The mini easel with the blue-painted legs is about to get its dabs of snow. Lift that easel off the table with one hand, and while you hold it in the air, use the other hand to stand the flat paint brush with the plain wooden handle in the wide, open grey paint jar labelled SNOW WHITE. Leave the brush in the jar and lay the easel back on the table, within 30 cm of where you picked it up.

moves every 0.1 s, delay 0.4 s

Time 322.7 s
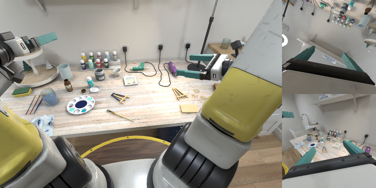C541 R547577386427526563561484578110e563489304 L407550387514512598403523511110e441484271

R500499499 L500499499
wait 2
Le496501497
hold
Le495501497
R499500499 L499500498500500500460
R494506501499500499500 L504505499497499500460
R487514505498500499500 L509511500494497500460
R479522509497499498500 L514515502490495500470
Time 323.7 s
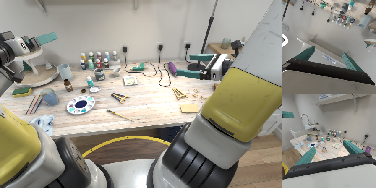C541 R547577386427526563561484578110e563489304 L407550387514512598403523511110e440484270

R473528512496499497500 L517519502486494500500e508501482
R469532514495499496500 L518521501484494500500
R466534514494499496500 L518521500484493500500
R466535515494499496500 L519522499483492500500
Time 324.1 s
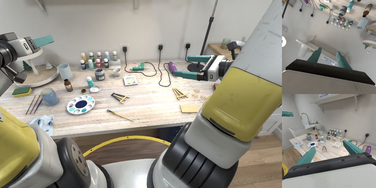C541 R545580387427528562560485578110e563489305 L409553387512516598403524508049e441484268

R467535514494500496500 L522523497483493501500
R466534514494500496500 L523523495483493502500
R466534514494499495500 L523524494483492502500
R467535515494499495500 L524525493484492502500
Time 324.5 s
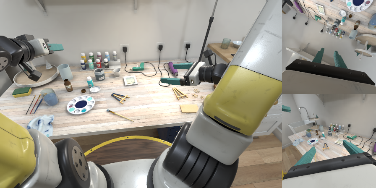C541 R531594394427536558558488580110e565493315 L416562388503538593403524494040e444484261

R467535515495499496500 L525526493484492502500
R467535515495499496500 L527527493484491503500
R467535514494499496500 L529528492484491504500
R468535514494500496500 L530529491485491504500
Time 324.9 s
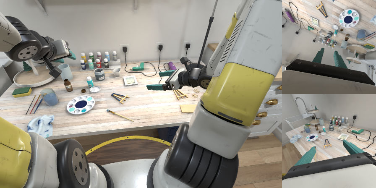C541 R516610401428545553556492582110e564499329 L426572387492560580404518477040e445484259

R469536514495500495500 L533531491485490504500
R473533513495499496500 L535532491487489505500
R478529511496499497500 L536532492490489505500
R484523508497500498500 L533530493493490505500
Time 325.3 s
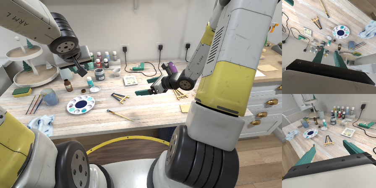C541 R501626408430554547554496584110e560508345 L438584384479576561408506461040e444483269

R489517505 L529526494496491504500
R493510503500500499500 L522519496498493503500
R496505501500500499500 L516514496499495502500
L510508497499497501500
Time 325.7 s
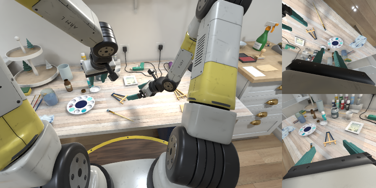C541 R489641413433561542553500585110e553518358 L454598380465584542416492447040e443485293

L505504498499498501500
hold
hold
hold
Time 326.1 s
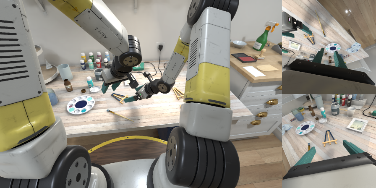C541 R485647415433562541553500585110e550522362 L464607379457584534423485438040e448489310

hold
hold
hold
L499499498
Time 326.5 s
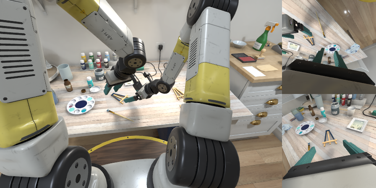C541 R486647415434562541553500585110e550522362 L465609378455583532424483437040e450490313

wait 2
R493505503
R486513508
R480520512
R477522514
R478519513
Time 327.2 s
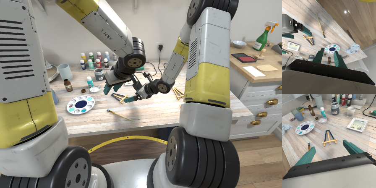C541 R486647415434562541553500585110e550522362 L465608378455583532424484437040e449490313

R482515510
R488511507
R492507504
R495504502
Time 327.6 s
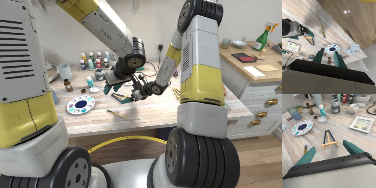C541 R478655421433562541553500585110e544530369 L465608378455583532424484437040e449490313

R497502501
hold
hold
R499499499
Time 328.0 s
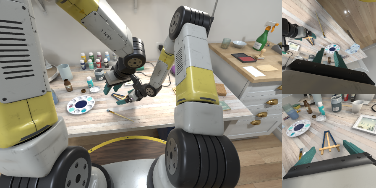C541 R472660424434562541553500585110e540536372 L465608378455583532424484437040e450490313

hold
R500499499500500500460
R500499499500500500460
R500499499500500500460
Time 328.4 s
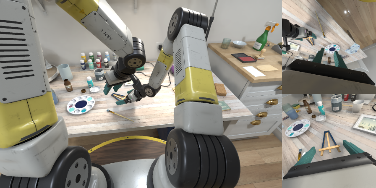C541 R471661425434562541553500585110e539537373 L465608378455583532424484437040e450490313

hold
R500499499500500500460
R500500499500500500490
R500498499501500500490
R500489499500500500490
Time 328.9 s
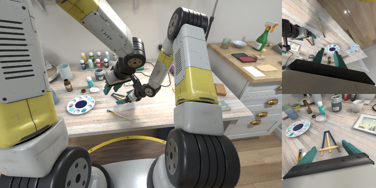C541 R471661425434562541553500585091e539537373 L465608378455583532424484437040e450490313

R499477500 L501501499
R500465502e511476486 L504508500502498500500e508504510
R501458506e514474482 L508516501504495501500
R504456516e517478483 L513524502505492501500
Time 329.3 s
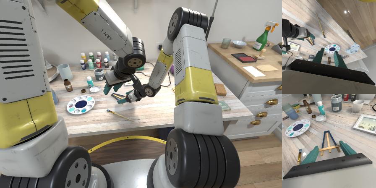C541 R471661425434562541553500585083e539537373 L465608378455583532424484437040e450490313

R505459526e519487488 L516531503506490501500
R507467536 L519535503507489501500
R508476541 L520537502508489502500
R508485540501500500500 L519537503508489502500
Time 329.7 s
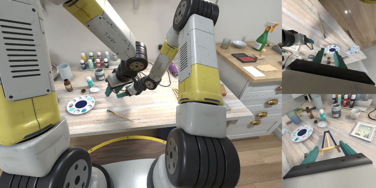C541 R471647426434563541553500585083e543526367 L467612379454582533426485434040e453492317

R506490535 L519536503508489501500
R505494527 L517532502507490501500
R503497518 L514528501506491501500
R501498510 L511521501504494501500
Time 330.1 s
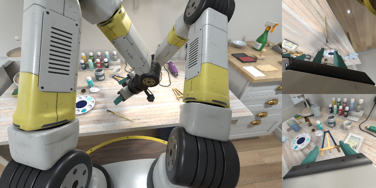C541 R474633442434563541553500585083e549523363 L475627380446578533439491422040e466503334

R500498505 L507514500503496500500
L504508499
L502504499
L500502500500500500500
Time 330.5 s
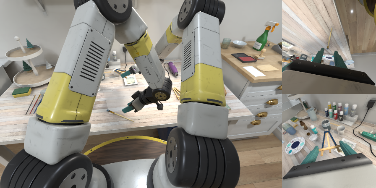C541 R477630454433562541553500585083e544526366 L482642382440573531452498412040e481517345

hold
hold
hold
L496506500
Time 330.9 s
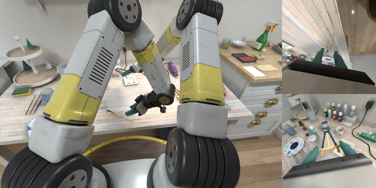C541 R477630456434562541553500585083e544527366 L485647382438572531455500410040e485521348

L491515501
L486521504500501500500
L484524506
L485521506
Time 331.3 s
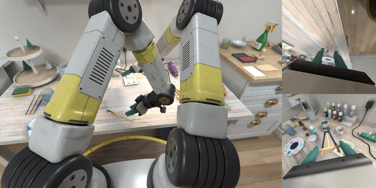C541 R477630456434562541553500585083e544527366 L485647382438572531455500410040e485522348

L488516505e495513511
L490511503
L492507502
L496504501
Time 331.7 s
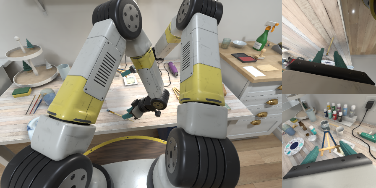C541 R477630456434562541553500585083e544527366 L479657385438572531455500411040e486527352

L498502500
hold
hold
L499499499
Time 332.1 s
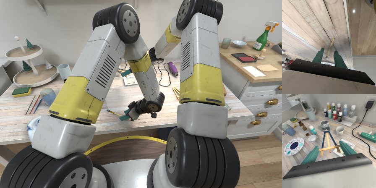C541 R477630456434562541553500585083e544527366 L475662386438572531455500411040e484531355

hold
L499500499500500500460
hold
hold
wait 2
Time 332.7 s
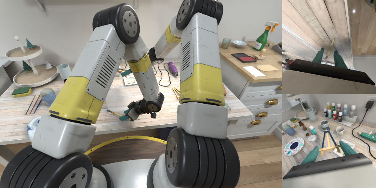C541 R477630456434562541553500585083e544527366 L475662387438572531455500411040e484532355

hold
hold
hold
L499497500
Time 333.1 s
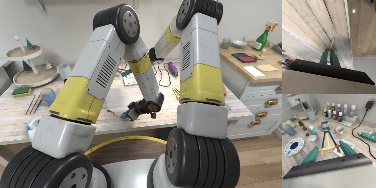C541 R477630456434562541553500585083e544527366 L475662387438572531455500411006e484532356

L498488502501499499500
L496478504502498498500
L495469507503494494500
L495463509504490491500
L495461509505489489500
L494462509506488488500
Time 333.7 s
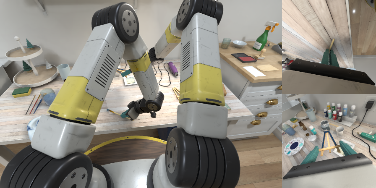C541 R477630456434562541553500585083e544527366 L474660387438572531455501411005e483530355

L493464511506487488500
L493465513506487488500
L492465515506487488500
L492466517506487487500
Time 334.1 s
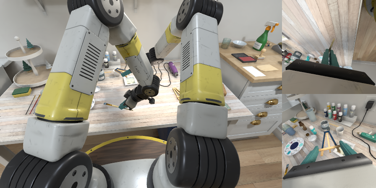C541 R477630456434562541553500585083e544527366 L473645391444578529467511406005e472516348

R500499499 L490468519506487488500
L488470522506488488500
L487473525506488488500
L487475527506488488500
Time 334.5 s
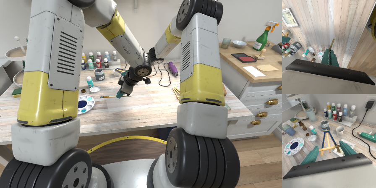C541 R477630456434562541553500585083e544527366 L470629397454585526490524403005e460505338

L486478528506487488500
L485481530507487487500
L483484531507488487500
L483486532506488488500
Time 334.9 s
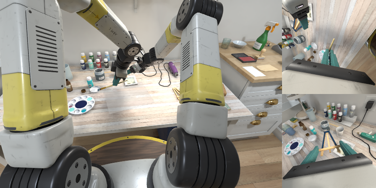C541 R477630456434562541553500585083e544527366 L465616407465590526514532406005e450500331

L483489533506487488500e482511511
L483491534507487488500
L482493534507488488500
L482494535507488488500
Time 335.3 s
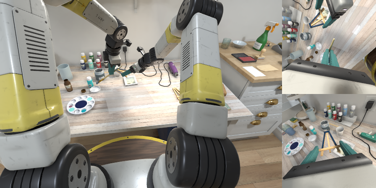C541 R477630456434562541553500585083e544527366 L458608421478593529538536415005e443500330

L483495535507487487500
L483496535507487487500
L482496535507488488500
L482496535507488488500
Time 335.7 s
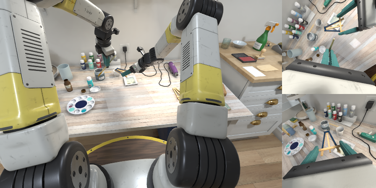C541 R477630456434562541553500585083e544527366 L451604436489593534560534427005e436505335

L482497535506487488500
L482498535507487488500
L482499535507487488500
L481499535507487488500
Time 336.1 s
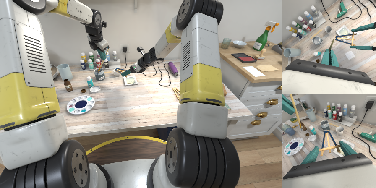C541 R477630456434562541553500585083e544527366 L443602452499591542578527444005e430512341

L480502537507488488500
L481504538507489488500
L482507535505492492500e494547525
R500499499 L483510531503495496500e500552526
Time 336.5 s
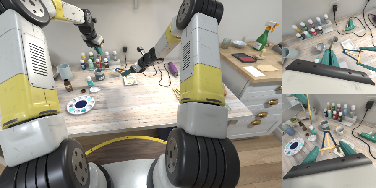C541 R477630456434562541553500585083e544527366 L435602468506586550592515463005e425522348

L486511523502497498500e506548523
L492509515e510540518
L495506508e509529513
L497504502
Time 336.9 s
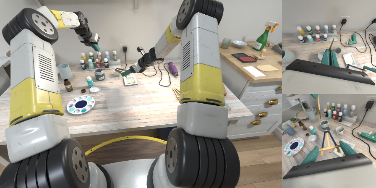C541 R477630456434562541553500585083e544527366 L427604485511580558598501479005e421539357

L500501499
hold
hold
hold
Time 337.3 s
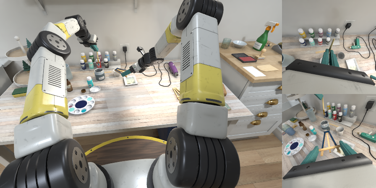C541 R477630456434562541553500585083e544527366 L422608493512579560598500481005e424554364

hold
hold
L502498497
L502498496
hold
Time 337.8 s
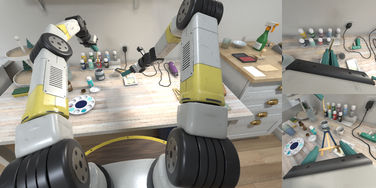C541 R477630456434562541553500585083e544527366 L422609493511579560598500481005e424556364

hold
hold
L501510497
L500521497
L499533496
